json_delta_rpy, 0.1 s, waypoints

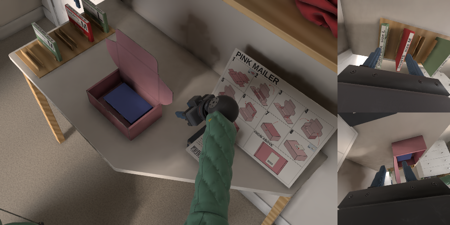R 842 -202 175, -5 70 -71, -100 -7 0, 45. L 899 491 173, 0 -2 -100, -100 -5 1, 69. Base. Camera 347 -704 1185, 36 43 -82, 76 -65 0

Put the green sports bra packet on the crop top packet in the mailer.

{"right": {"position": {"x": -0.1, "y": -0.2, "z": 0.1}, "rotation": {"roll": 0.1, "pitch": -0.2, "yaw": 0.1}}, "left": {"position": {"x": 38.1, "y": 25.4, "z": -0.6}, "rotation": {"roll": 0.5, "pitch": -0.3, "yaw": 0.1}}}
